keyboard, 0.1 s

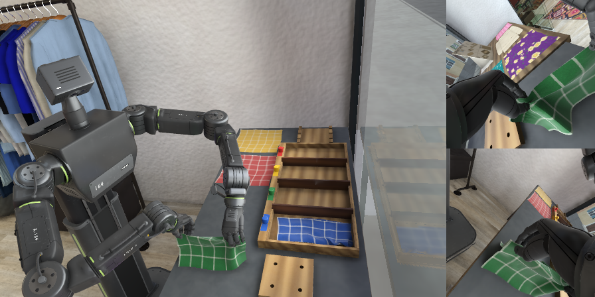R -252 734 746, 0 100 0, 26 0 96, 2, tips 13 39 102, 18 51 104, 3 55 105, -11 51 102, -23 52 92. L -84 736 700, 0 100 0, 27 0 96, 1, tips 12 -27 104, 19 -38 104, 4 -43 104, -10 -38 103, -23 -40 92. Base. Camera 844, -7 49 87, 99 15 0

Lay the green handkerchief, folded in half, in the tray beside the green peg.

R> r7 x1 L> r7 x1
